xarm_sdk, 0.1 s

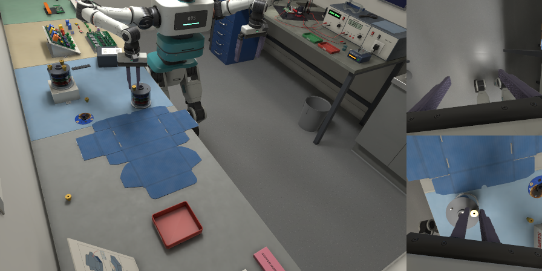R 376 -425 119, 0 0 -100, -34 -94 0, 27. L 490 155 234, 0 0 -100, 0 -100 0, 128. Base. Camera 1541 -822 948, -59 44 -68, 50 86 11
right.set_servo_cartesian([376.2, -424.6, 119.3, -179.8, 0.0, -19.8])
right.set_gripper_position(178)
left.set_servo_cartesian([490.4, 155.2, 234.5, 180.0, 0.0, 0.1])
left.set_gripper_position(850)
base.move(0.0, 0.0, 0.0)

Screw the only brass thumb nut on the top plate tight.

right.set_servo_cartesian([376.3, -424.5, 119.3, -179.8, 0.0, -4.3])
right.set_gripper_position(85)
left.set_servo_cartesian([490.6, 155.3, 234.6, 180.0, 0.0, 0.1])
base.move(0.2, 0.0, 0.0)
